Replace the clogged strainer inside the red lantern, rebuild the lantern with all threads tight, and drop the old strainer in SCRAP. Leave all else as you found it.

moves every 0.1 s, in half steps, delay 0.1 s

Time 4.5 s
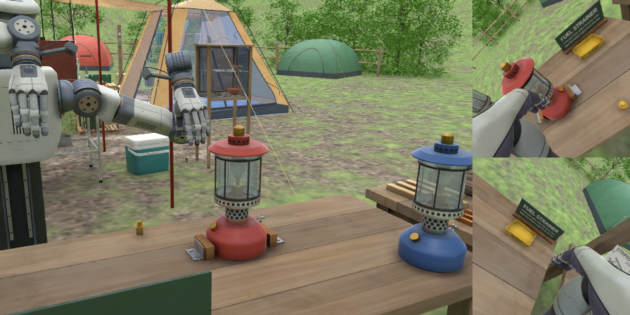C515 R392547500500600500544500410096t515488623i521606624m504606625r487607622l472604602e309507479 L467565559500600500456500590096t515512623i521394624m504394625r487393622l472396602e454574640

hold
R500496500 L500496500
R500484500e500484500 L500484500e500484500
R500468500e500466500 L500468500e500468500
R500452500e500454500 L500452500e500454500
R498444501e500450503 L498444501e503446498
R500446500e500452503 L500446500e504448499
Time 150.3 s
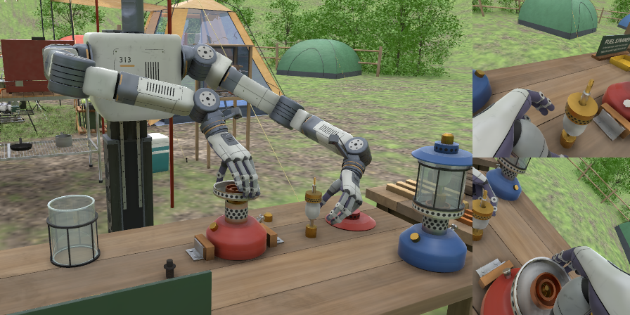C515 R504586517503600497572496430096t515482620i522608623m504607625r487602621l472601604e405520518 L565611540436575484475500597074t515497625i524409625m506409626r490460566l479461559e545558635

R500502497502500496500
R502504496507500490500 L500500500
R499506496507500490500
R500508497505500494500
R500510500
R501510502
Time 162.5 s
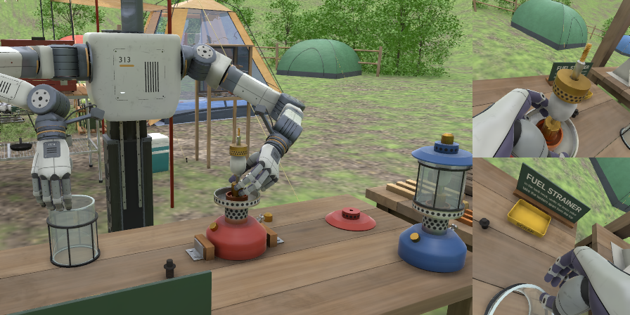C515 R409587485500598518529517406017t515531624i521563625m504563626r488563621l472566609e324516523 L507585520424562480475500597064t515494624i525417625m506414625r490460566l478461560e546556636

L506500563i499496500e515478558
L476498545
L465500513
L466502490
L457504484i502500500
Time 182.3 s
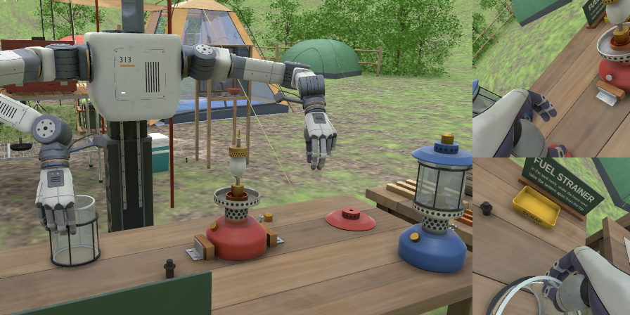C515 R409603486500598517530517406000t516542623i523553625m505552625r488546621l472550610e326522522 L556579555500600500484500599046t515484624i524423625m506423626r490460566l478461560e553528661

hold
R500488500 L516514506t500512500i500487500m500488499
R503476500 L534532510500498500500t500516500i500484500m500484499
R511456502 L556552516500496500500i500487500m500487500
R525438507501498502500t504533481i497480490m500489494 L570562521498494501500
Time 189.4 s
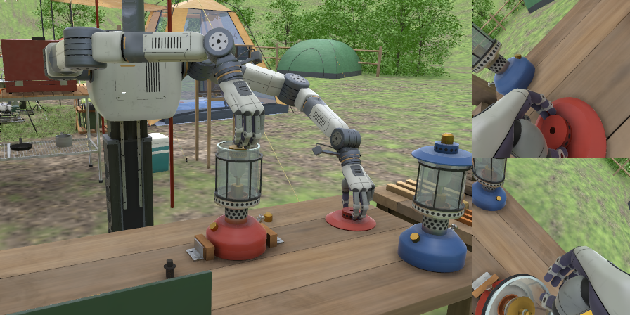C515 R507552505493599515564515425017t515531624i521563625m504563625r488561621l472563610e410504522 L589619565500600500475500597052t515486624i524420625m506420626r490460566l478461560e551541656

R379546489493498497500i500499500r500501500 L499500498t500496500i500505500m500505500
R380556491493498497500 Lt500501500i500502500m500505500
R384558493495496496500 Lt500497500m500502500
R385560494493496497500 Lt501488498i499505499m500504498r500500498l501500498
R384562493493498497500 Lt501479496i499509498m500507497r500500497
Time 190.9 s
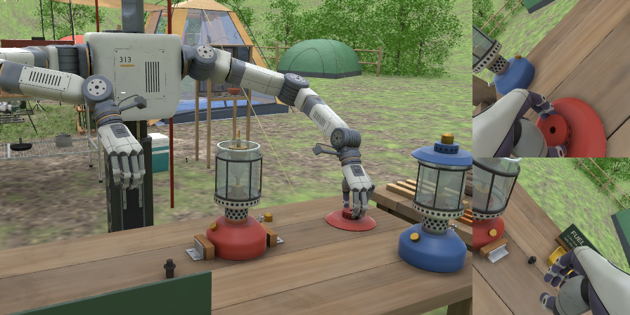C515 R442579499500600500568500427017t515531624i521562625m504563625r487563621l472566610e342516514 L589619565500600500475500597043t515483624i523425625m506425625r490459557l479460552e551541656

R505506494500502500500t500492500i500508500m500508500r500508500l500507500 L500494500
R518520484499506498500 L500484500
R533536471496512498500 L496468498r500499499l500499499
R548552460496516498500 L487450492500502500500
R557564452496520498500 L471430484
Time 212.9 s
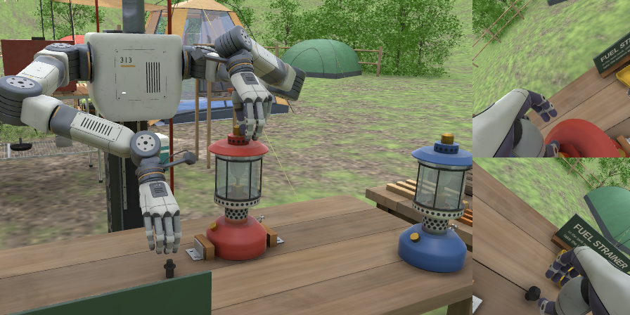C515 R466607478503600494544493410033t515523624i521570625m504571625r487571621l472572610e374535512 L506549507499600500452500588032t514470622i524424626m506423625r490460565l479462559e539529595

L516504543502488499500t503513502
L537502530500488500500t499510501
L546502506500490500500t494507501
L544502486500490500500
L528502470500490500500t492495500
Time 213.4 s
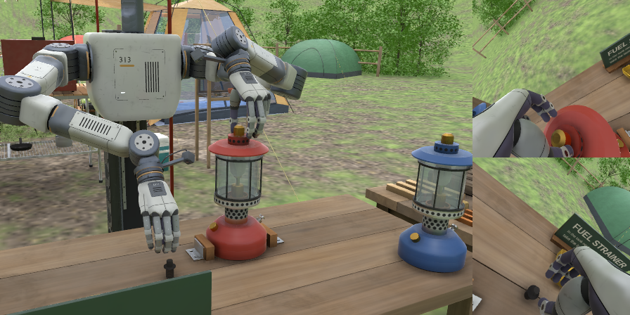C515 R466607478504600494544493410033t515523624i521570625m504571625r487571621l472572610e374535512 L510550513499600500444500583055t521494625i524424626m506423625r490460565l479462559e542528599

L508500460500490500500t494489500
L483500463500490500500t499486500
L465500476499490498500t505486500
L452500498499490498500t510491500
L450502519500488500500t511500500
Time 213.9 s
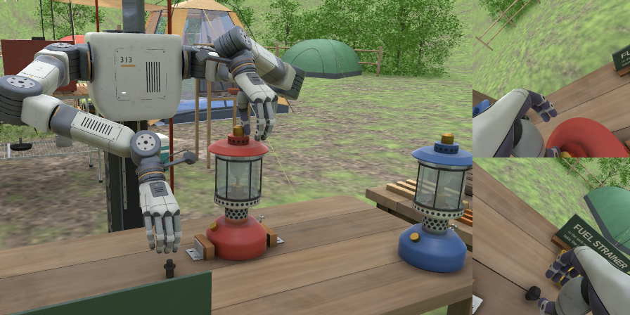C515 R467607478503600494544493410033t515523624i521570625m504571625r487571621l472572610e374535512 L510549507499600500437500578036t508475623i524424626m506423625r490460565l479462559e537527593

L467502546500488500500t509508501
L488502563500490500500t503512502
L504498546500494500500t499507501
Lt497504501
hold
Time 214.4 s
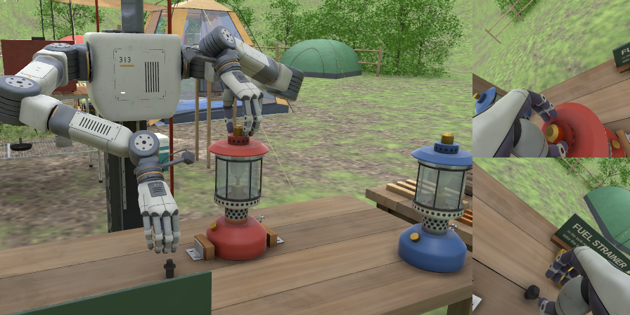C515 R466607478503600494544493410033t515523624i521570625m504571625r487571621l472572610e374535512 L505549517499600499431500573043t518482624i524424626m506423625r490460565l479462559e539529595

L498502497t498501500
Lt499500500
hold
hold
L501500502
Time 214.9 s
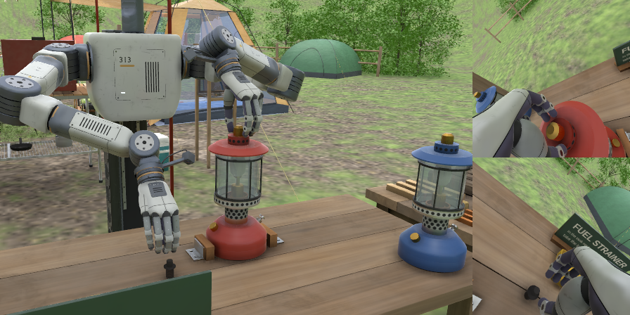C515 R466607478504600494544493410033t515523624i521570625m504571625r487571621l472572610e374535512 L504550517499600500432500573045t515483625i524424626m506423625r490460565l479462559e539529595

hold
hold
hold
L499500498t500494500i500505500m500505500
hold
Lt500495500i500505500m500505500
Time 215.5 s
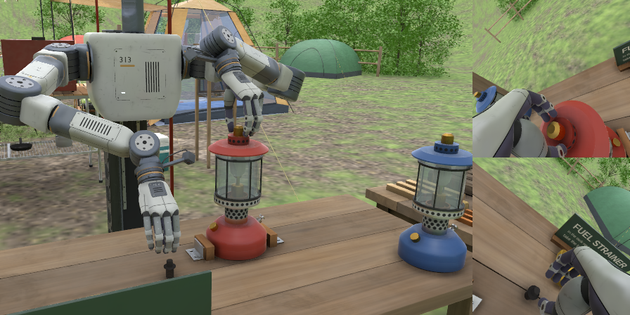C515 R466607478504600494544493410033t515523624i521570625m504571625r487571621l472572610e374535512 L505550517499600500432500573042t515482625i524425626m506425625r490460565l479462559e539529595

Lt500495500i500506500m500505500
Lt499495500i500505500m500505500
L502500499t499495500i500506500m500505500
Lt500495500i500506500m500505500
Lt500500499i500506500m500505500
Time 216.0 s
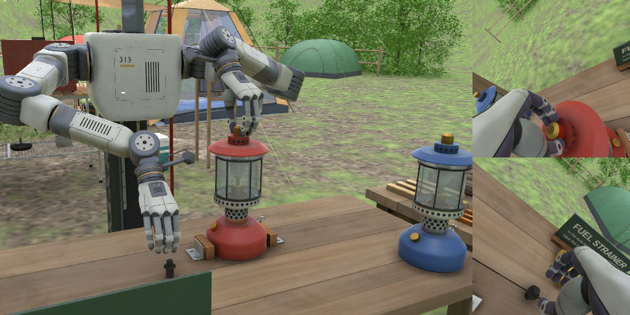C515 R466607478504600494544493410033t515523624i521570625m504571625r487571621l472572610e374535512 L504550517499600500432500573026t515474625i524434626m506433625r490460565l479462559e539529595

Lt500500499i500506500m500505500
Li500506500m500505500
L500502500i500501500m500506500
Lm500506500e500494500
Lt501483496i498510496m500506496r500499499l500499499
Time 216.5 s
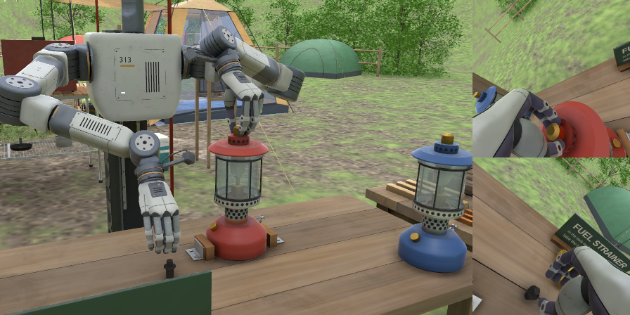C515 R466607478504600494544493410033t515523624i521570625m504571625r487571621l472572610e374535512 L505550516500600500431500573020t515476624i524440626m506441626r490460565l479462559e539529595

Lt503470490i497517494m499512493r500500497l501499498
Lt505459481i495522490m499519488r500500497l501499497
Lt504466486i496519492m499516491r500500497
Lt504472490i493515494m501512494r500500497l501500498
Lt507472489i490514494r500500497l500500498
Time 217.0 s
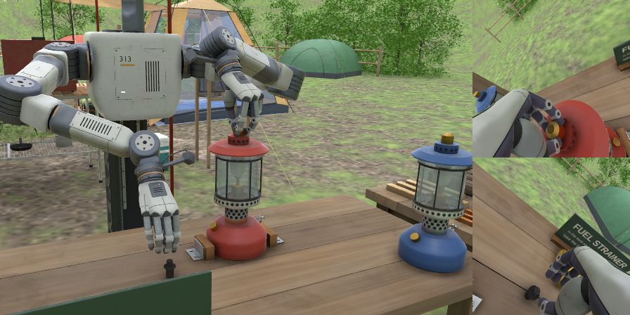C515 R466607478504600494544493410033t515523624i521570625m504571625r487571621l472572610e374535512 L505550517500600500431500573012t512471623i529444625m504444624r490460562l479460556e539528595

Lt508468487i492519492m501514493r500500497l500500498
L500498497500508500500t509463483i493523489m501517491r500499497l500500498
L500498497500522500500i493524488l500499498
L500500497500534500500r500499498l500499498
L498500497500540500500
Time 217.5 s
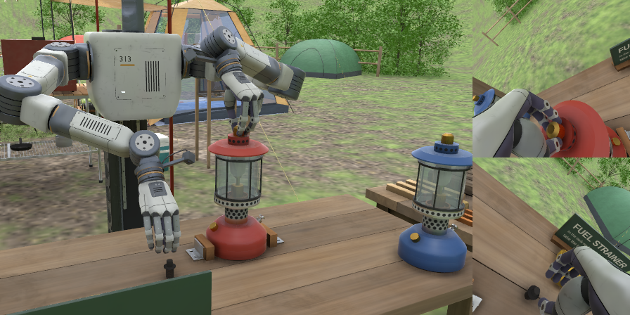C515 R466607478504600494544493410033t515523624i521570625m504571625r487571621l472572610e374535512 L505550517500600500439500579013t513471624i526442626m504443625r490459558l479460553e540529598

L498498497500542503500
L498498497500542503500t508465485i492523489m501515492r499499499l500499499
L498498497498540501500t508464483m501515491
L496500498500540500500t508462482i491525488m500516491r499498499
L492498499501540502500i490525487
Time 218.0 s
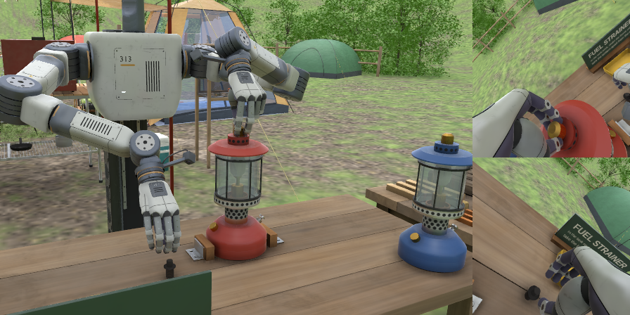C515 R467607478503600494544493410033t515523624i521570625m504571625r487571621l472572610e374535512 L505550516500600500469500595014t515472624i529442626m508443625r490458556l478458551e544530604

L489498498501542502500
L489500498500542503500e508498514
L487500499500542503500
L487498499501542502500
L487498499501542502500
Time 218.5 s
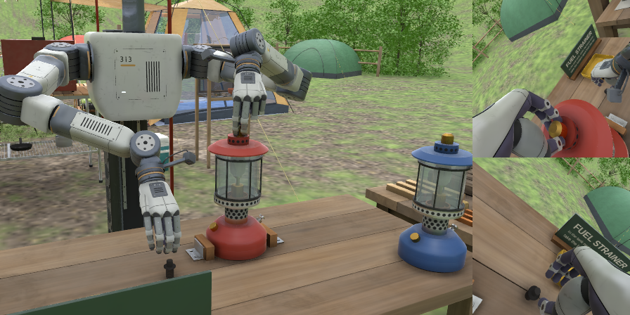C515 R467607478503600494544493410033t515523624i521570625m504571625r487571621l472572610e374535512 L505550516500600500503500600015t518472624i528440626m508444625r489457556l478458551e546530607

L487498499501542502500m497513492
L487498502501542502500
L488498504500542500500i492528486
L490498503500542500500
L490498503501534502500
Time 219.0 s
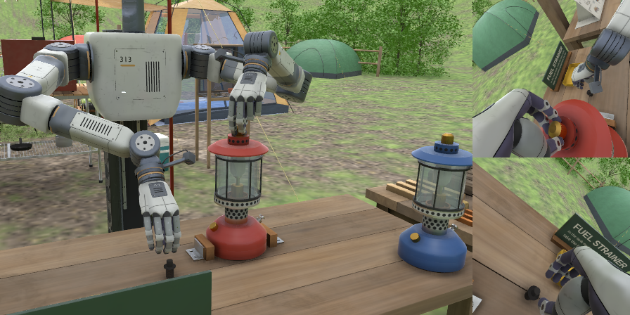C515 R466607478503600494544493410033t515523624i521570625m504571625r487571621l472572610e374535512 L505550516500600500537500593012t516471624i525440626m504448623r489457556l478458551e546532608

Lm501508495
hold
hold
Lt502462482m500506496
L489498505502506499500
L489498505502518499500
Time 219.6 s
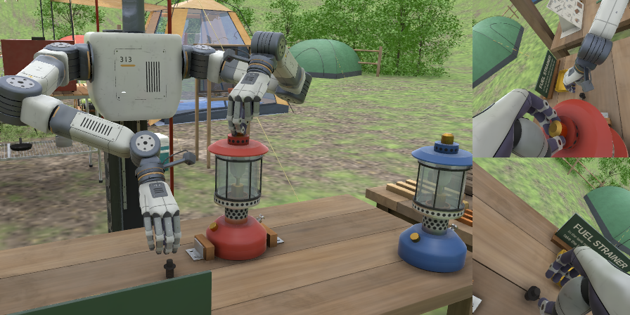C515 R467607478503600494544493410033t515523624i521570625m504571625r487571621l472572610e374535512 L505550516499600500547500588012t519471624i524439626m506448623r489457556l478458551e545532607

L488498504502532499500t501462482i495528487
L488498504500540500500
L489498505501542502500t500462482i495527488m500505497
L489498505503542500500
L487498507502544499500t499463482i494530485
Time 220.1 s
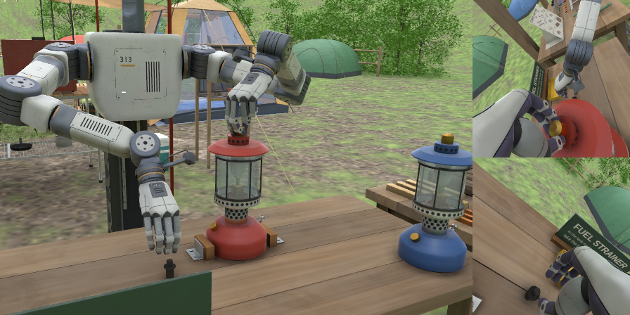C515 R467607478503600494544493410033t515523624i521570625m504571625r487571621l472572610e374535512 L505550515499600499569501573012t519471624i525439627m506448623r489457556l478458551e543532603

L489500508502544499500
L489500508502544499500
L491498509502544499500t499463482i494529486
L490498510502540499500i495527487m500504498e486488473
L491498509502528499500i494530485
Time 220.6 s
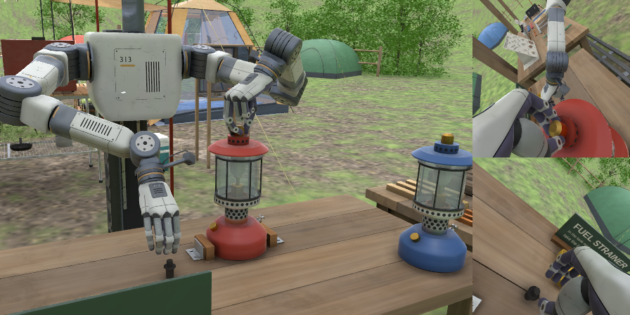C515 R467607478503600494544493410033t515523624i521570625m504571625r487571621l472572610e374535512 L504550515500600499588501548012t518471624i524439626m505449623r489457556l478458551e540532598

hold
hold
Lt498463482m500503498
hold
L493498510502510499500
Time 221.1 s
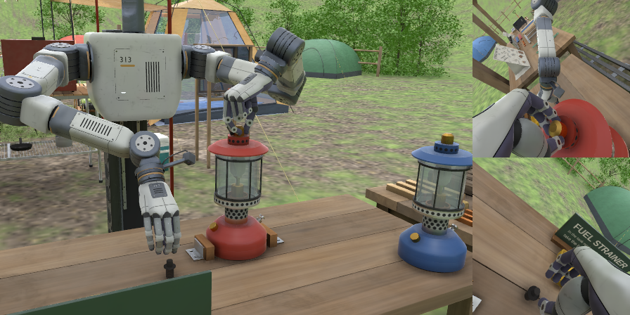C515 R467607478503600494544493410033t515523624i521570625m504571625r487571621l472572610e374535512 L504550515500600499593501538011t516470623i525439626m505449623r489457556l478458551e539531596

L494498509502524499500
L494498509502534499500
L494498509502538499500
hold
L494498509502496499500
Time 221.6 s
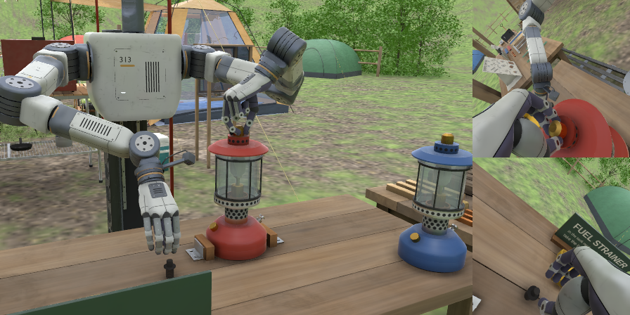C515 R466607478503600494544493410033t515523624i521570625m504571625r487571621l472572610e374535512 L504550515500600499598501521011t515470623i525439626m505449623r489457556l478458551e537530593

L495498511502472499500t500464483i494531484m501502499
L497498510502462499500
L494500509503470500500
L494500509503484500500
hold
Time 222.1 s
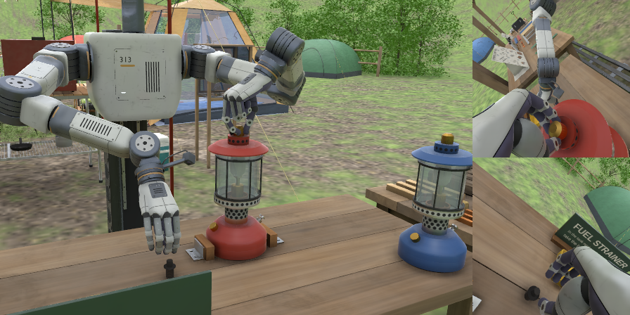C515 R466607478503600494544493410033t515523624i521570625m504571625r487571621l472572610e374535512 L504550515499600499592501540011t510469623i525440626m506447623r489457556l478458551e539532597

Lt507465484
hold
L498498504500500500500
hold
Lt509465484i493530484
hold
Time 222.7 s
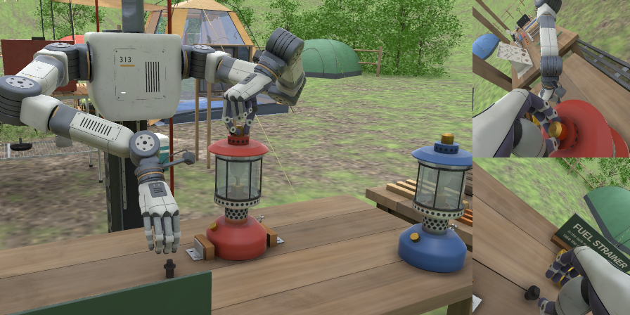C515 R466607478503600494544493410033t515523624i521570625m504571625r487571621l472572610e374535512 L504550515499600499591501541010t510469623i525440626m506447623r489457556l478458551e539532597

L498500501500500500500
hold
Lt510465483i493531483
hold
L500500500500500500500
hold
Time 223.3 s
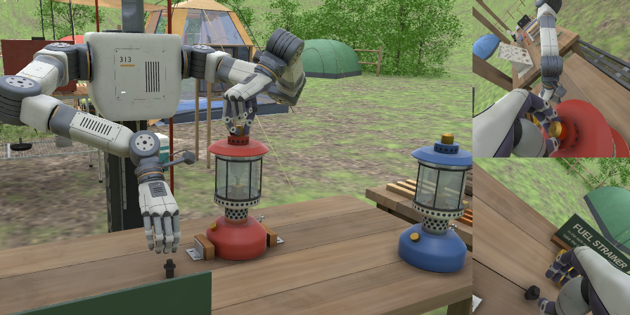C515 R466607478503600494544493410033t515523624i521570625m504571625r487571621l472572610e374535512 L504550515499600498591502541011t510469623i524440626m506447623r489457556l478458551e540532597

Lt511465483m500504499
hold
hold
L498500504503500498500t507479493i496519492m500502499
L496500508505498496500t501498500i500502500m500500499
L496500508506480498500t500502500i500498500m500498500
